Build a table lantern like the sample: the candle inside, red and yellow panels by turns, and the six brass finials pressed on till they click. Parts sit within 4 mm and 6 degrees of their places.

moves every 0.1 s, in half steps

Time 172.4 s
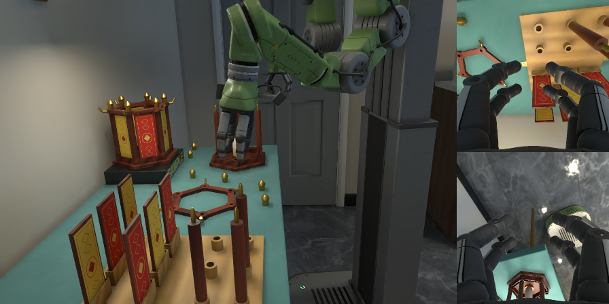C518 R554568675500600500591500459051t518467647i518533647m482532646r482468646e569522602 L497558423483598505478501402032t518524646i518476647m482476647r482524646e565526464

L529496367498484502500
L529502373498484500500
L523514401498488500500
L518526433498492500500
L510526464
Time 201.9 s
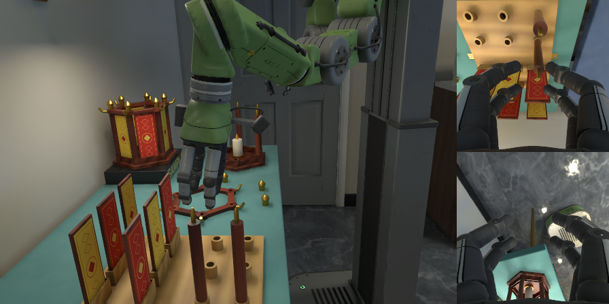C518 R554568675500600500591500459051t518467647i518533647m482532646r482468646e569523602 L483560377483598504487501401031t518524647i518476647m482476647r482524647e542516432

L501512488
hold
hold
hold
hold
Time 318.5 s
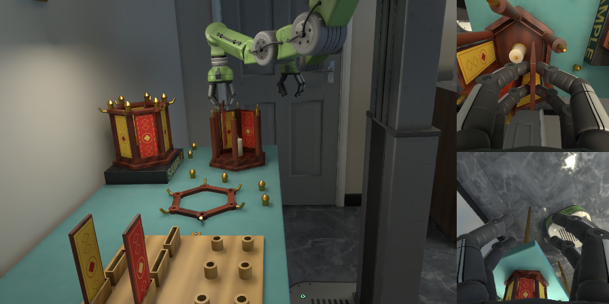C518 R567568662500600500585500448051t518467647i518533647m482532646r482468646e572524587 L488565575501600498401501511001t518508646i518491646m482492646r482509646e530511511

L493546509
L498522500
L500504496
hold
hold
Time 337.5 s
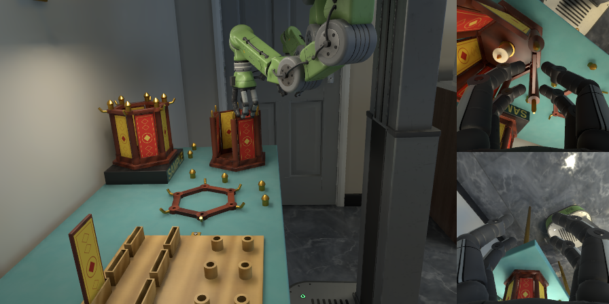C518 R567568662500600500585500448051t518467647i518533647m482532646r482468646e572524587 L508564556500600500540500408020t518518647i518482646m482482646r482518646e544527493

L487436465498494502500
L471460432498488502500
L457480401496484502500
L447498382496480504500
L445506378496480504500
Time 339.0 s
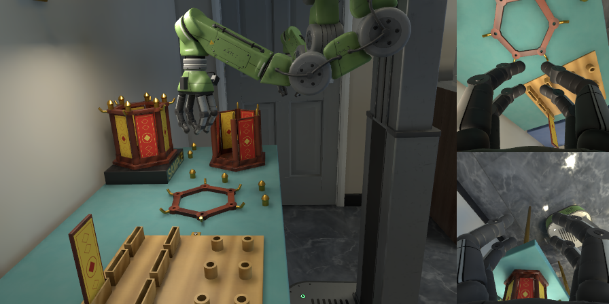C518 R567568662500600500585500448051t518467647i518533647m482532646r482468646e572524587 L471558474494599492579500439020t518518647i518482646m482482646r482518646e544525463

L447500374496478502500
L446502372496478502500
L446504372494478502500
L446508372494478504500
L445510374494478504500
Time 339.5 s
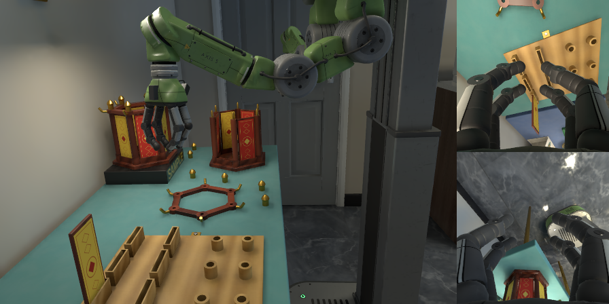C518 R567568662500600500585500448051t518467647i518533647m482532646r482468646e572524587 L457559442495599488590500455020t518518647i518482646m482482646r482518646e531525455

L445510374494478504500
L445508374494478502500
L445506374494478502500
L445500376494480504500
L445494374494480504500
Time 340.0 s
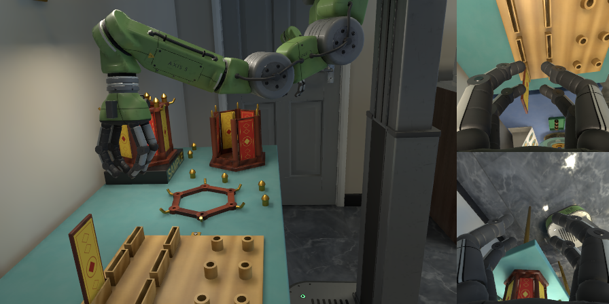C518 R567568662500600500585500448051t518467647i518533647m482532646r482468646e572524587 L442561410496599484596499473020t518518647i518482646m482482646r482518646e515522442

L445494376494478504500
L447498382494480504500
L459512407494484504500
L473524436496490502500
L488524469498494502500
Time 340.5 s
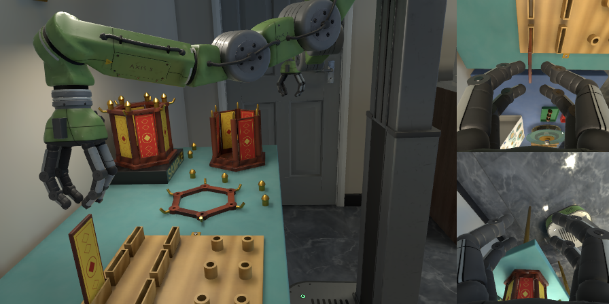C518 R567568662500600500585500448051t518467647i518533647m482532646r482468646e572524587 L431563383499598480599499489020t518518647i518482646m482482646r482518646e502510429

L495512490
hold
hold
Le504462504
hold
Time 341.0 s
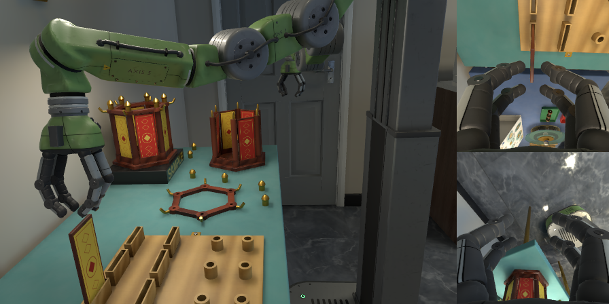C518 R567568662500600500585500448051t518467647i518533647m482532646r482468646e572524587 L430564382498598479599500490020t518518647i518482646m482482646r482518646e501510428

L500502500
L502512500
L502524500
L502542500
L500552500498502502500
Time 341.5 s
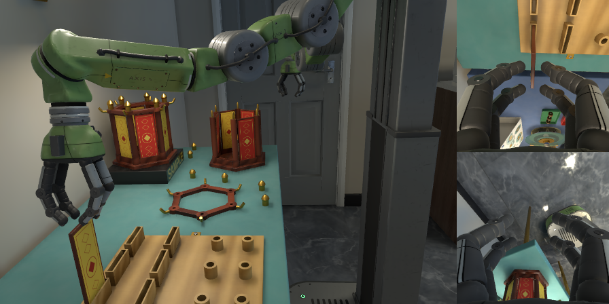C518 R567568662500600500585500448051t518467647i518533647m482532646r482468646e572524587 L430570382498598479599500490020t518518647i518482646m482482646r482518646e501511428

L502548500
L502534500
L502516500
hold
hold
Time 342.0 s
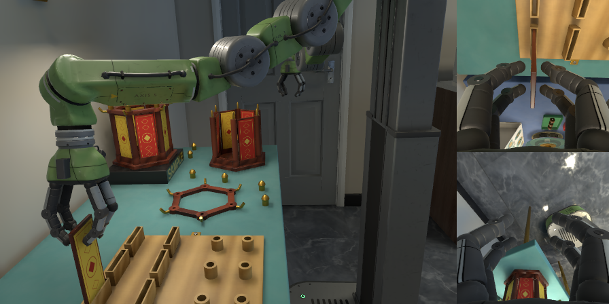C518 R567568662500600500585500448051t518467647i518533647m482532646r482468646e572524587 L430578382497598479599501489020t518518647i518482646m482482646r482518646e502513429

L502498500t500497500i500502500m500502500r500498500
Lt500495500i500505500m500504500r500496500
Lt500495500
Lt500495500i500505500m500504500r500496500
Lt500495500i500505500m500504500r500496500
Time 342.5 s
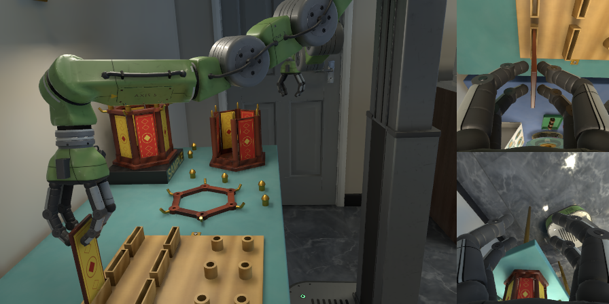C518 R567568662500600500585500448051t518467647i518533647m482532646r482468646e572524587 L430578382497598479599501489009t518512647i518487646m482486646r482514646e502513429

Lt500495500i500505500m500504500r500496500
Lt500495500i500505500m500504500r500496500
Lt500499500i500501500m500504500r500496500
Lm500504500r500496500
Li500500499m500499500r500496500
Lt500495498i500505498m500503499r500497499
Lt500491496i500511496m500509496r500493496
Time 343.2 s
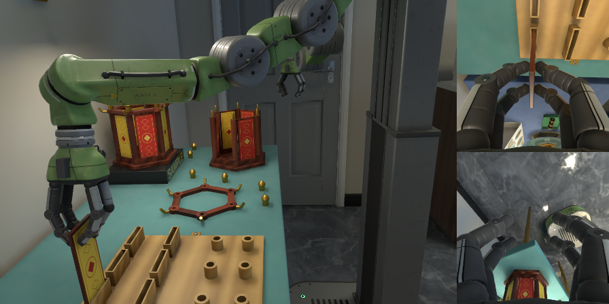C518 R567568662500600500585500448051t518467647i518533647m482532646r482468646e572524587 L430578382497598479599501489003t518508647i518489647m482489647r482509647e502513429

Lt500489495i500515493m500515493r500489494
Li500515493r500488494
Li500514494
L502488500r500489495
L502476500
L502458500
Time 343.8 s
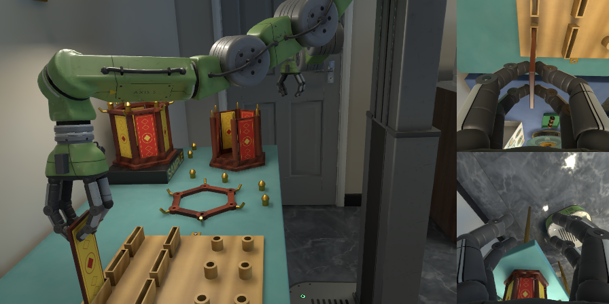C518 R567568662500600500585500448051t518467647i518533647m482532646r482468646e572524587 L430575382497598479599501489001t518508647i518491646m482491646r482508646e502513429

L502448502
L502452500
L504466500
L504482500
hold
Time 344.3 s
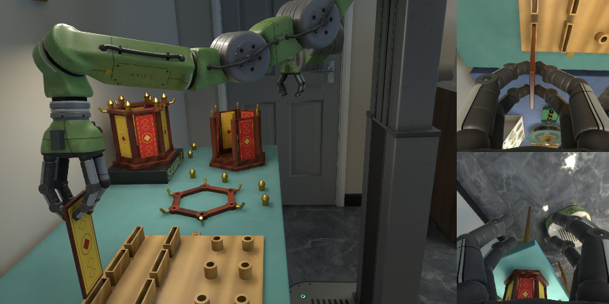C518 R567568662500600500585500448051t518467647i518533647m482532646r482468646e572524587 L430566382497598479599501489001t518508647i518491646m482491646r482508646e502511429

hold
hold
L502486506500502500500
L507474518500506500500
L515472547500516500500
L526482576502528500500
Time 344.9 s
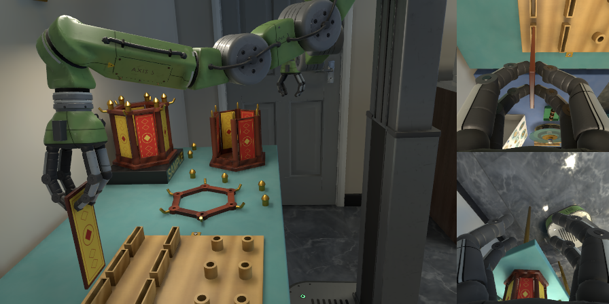C518 R567568662500600500585500448051t518467647i518533647m482532646r482468646e572524587 L431562387496598479599501483001t518508647i518491646m482491646r482508646e504513431

L534496602502536500500
L537506618500542498500
L539510623500544498500
L539508623502544498500
L537504624502544498500
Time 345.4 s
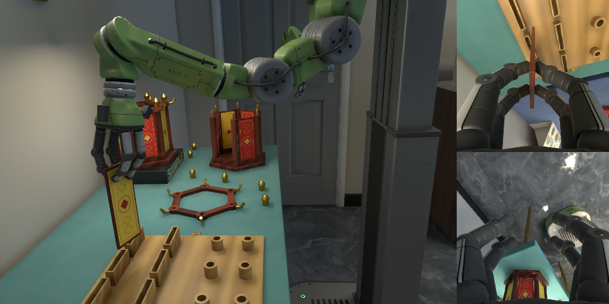C518 R567568662500600500585500448051t518467647i518533647m482532646r482468646e572524587 L440563416489598482586501450001t518508647i518491646m482491646r482508646e518526446

L537500624502546498500
L537498622502544498500
L539500623502544498500
L537502622502544498500
L537504624502544498500
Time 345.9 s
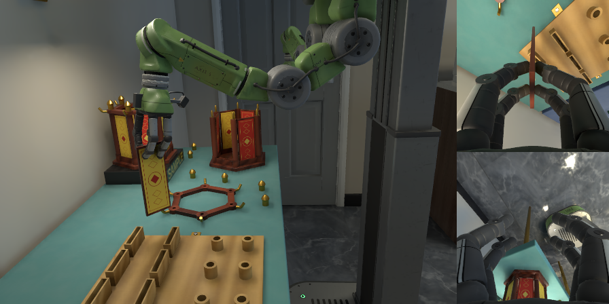C518 R567568662500600500585500448051t518467647i518533647m482532646r482468646e572524587 L449563448483598487560500420001t518508647i518491646m482491646r482508646e530531457

L537504624502546500500
L539504621502546500500
L539506621502546498500e530502526
L539506619502544498500e524500524
L539504621502546500500e518498525
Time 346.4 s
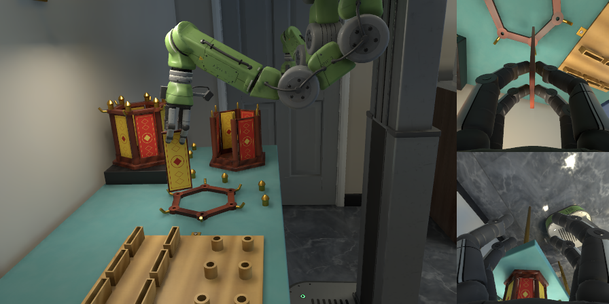C518 R567568662500600500585500448051t518467647i518533647m482532646r482468646e572524587 L458564480480598495524500403001t518508647i518491646m482491646r482508646e539533465

L537502622502544500500
L533496622502542498500
L533494622502542498500
L533494620502542498500
L535498620502542498500
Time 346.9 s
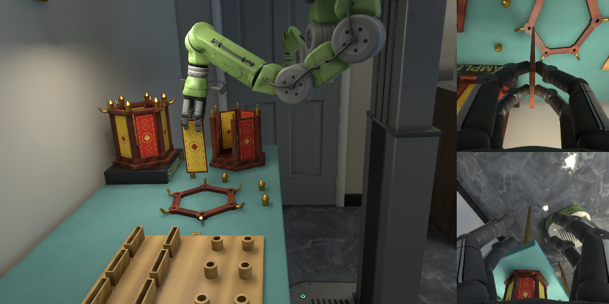C518 R567568662500600500585500448051t518467647i518533647m482532646r482468646e572524587 L467564512481598502486499401001t518508647i518491646m482491646r482508646e539532473

L539506619502546500500
L543512617502550500500
L548518611502550502500
L552522604504546502500
L548518585504532502500
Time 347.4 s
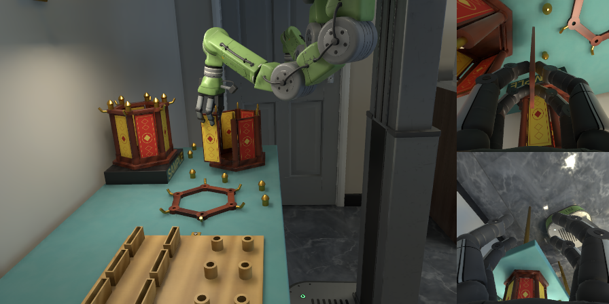C518 R567568662500600500585500448051t518467647i518533647m482532646r482468646e572524587 L478568543483598510447499415001t518508647i518491646m482491646r482508646e539531484

L541510561504520500500
L525504534
L511500513502504500500
hold
L502498498
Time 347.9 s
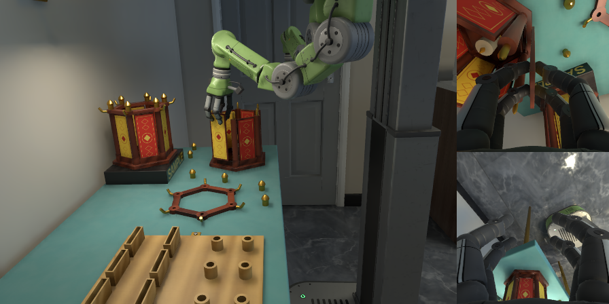C518 R567568662500600500585500448051t518467647i518533647m482532646r482468646e572524587 L483569552484598513439500421001t518508647i518491646m482491646r482508646e540531487

hold
hold
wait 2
L502498496
hold
hold
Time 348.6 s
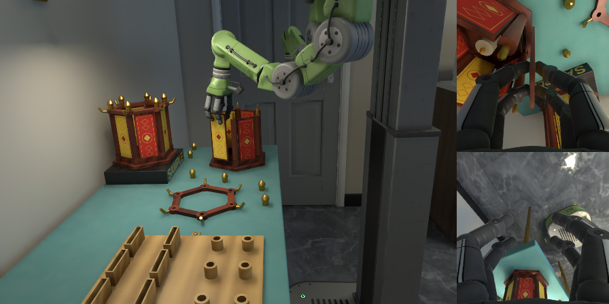C518 R567568662500600500585500448051t518467647i518533647m482532646r482468646e572524587 L483569552484598513439501421001t518508647i518491646m482491646r482508646e540531487

hold
L504498504e499510508
L509498509e499510512
L515500517e501504514
L520502521e505498512
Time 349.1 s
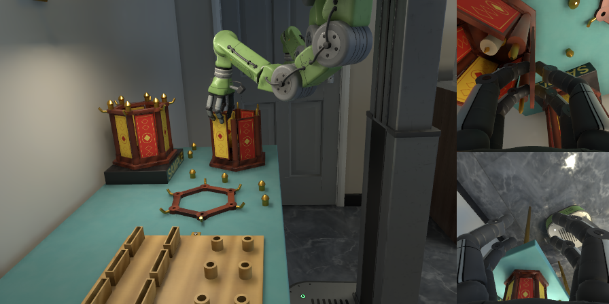C518 R567568662500600500585500448051t518467647i518533647m482532646r482468646e572524587 L485569555484598513439501421001t518508647i518491646m482491646r482508646e540533489

L517504519e505498512
L513502513e503498508
L508504505
L504512500
L502520498
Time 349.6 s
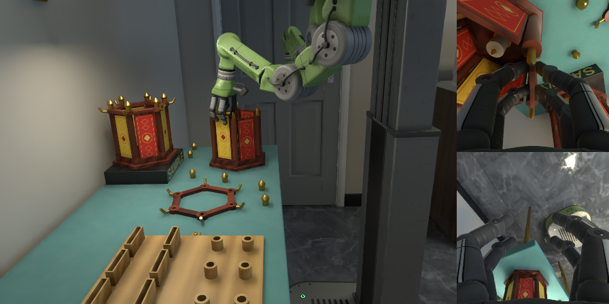C518 R567568662500600500585500448051t518467647i518533647m482532646r482468646e572524587 L487572558484598513439501421001t518508647i518491646m482491646r482508646e541533490

L502526498t500491496r500488494
L502524498
L502516498
hold
L502502496
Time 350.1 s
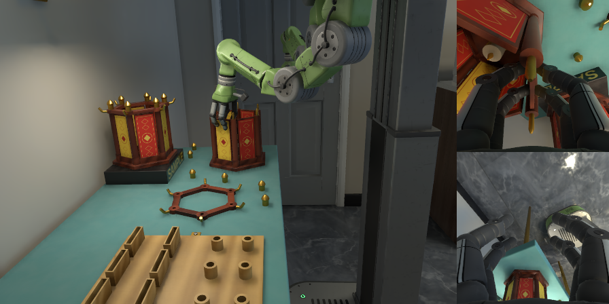C518 R567568662500600500585500448051t518467647i518533647m482532646r482468646e572524587 L487576558484598513439501421001t518508647i518491646m482491646r482508645e541534489

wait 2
L502502498t500493497i500510496m500510496r500491496
Lt500498499i500504499m500503499r500497499
Lt500501500i500499500m500499500r500501500
Lt500501500i500499500m500499500r500501500
Lt500502500i500498500m500498500r500502500
Lt500502500i500498500m500498500r500502500
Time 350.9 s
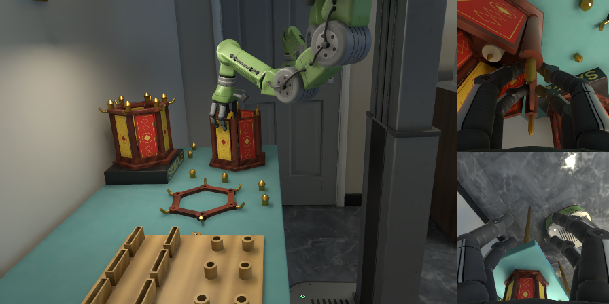C518 R567568662500600500585500448051t518467647i518533647m482532646r482468646e572524587 L487576557484598513439501421006t518510647i518488647m482489646r482511646e541535489

Lt500507500i500494500m500494500r500506500
Lt500508500i500493500m500493500r500507500
Li500495500
Lr500503501
L502496498
